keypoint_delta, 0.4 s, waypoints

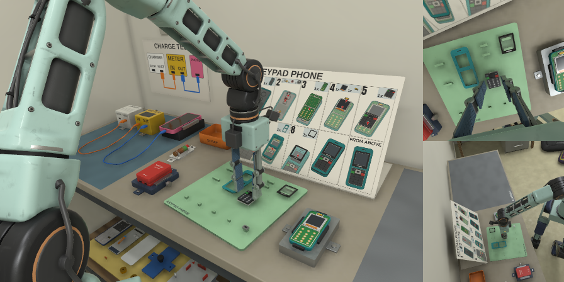R 48 443 652, 0 100 0, 72 0 -70, 44. Camera 493, -4 43 90, 100 9 0

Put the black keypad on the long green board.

R501513501
